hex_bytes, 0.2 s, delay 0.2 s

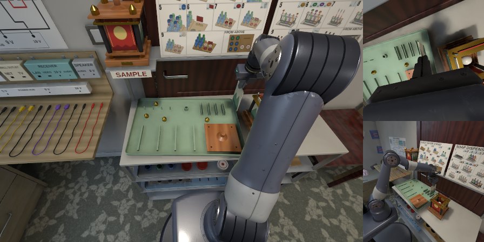R 281 472 587, 0 96 29, 100 0 1, 2. Base. Camera 691, 0 78 62, 100 0 0

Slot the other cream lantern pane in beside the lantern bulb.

7779576128047727D7FFF800800800
